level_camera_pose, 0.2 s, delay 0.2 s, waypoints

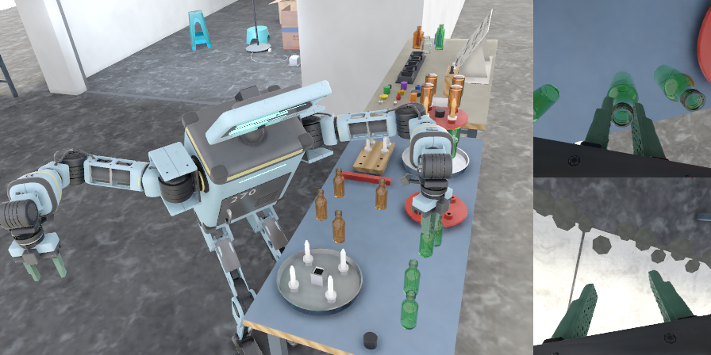R -690 825 890, 1 100 0, 100 -1 9, 61. L 379 873 1010, -1 100 -1, 83 1 56, 22. Base. Camera 995, -6 54 84, 99 11 0
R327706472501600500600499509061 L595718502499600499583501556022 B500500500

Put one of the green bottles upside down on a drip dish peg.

R351696471512599506598487512066 L583701499481598489582522553000 B500500501
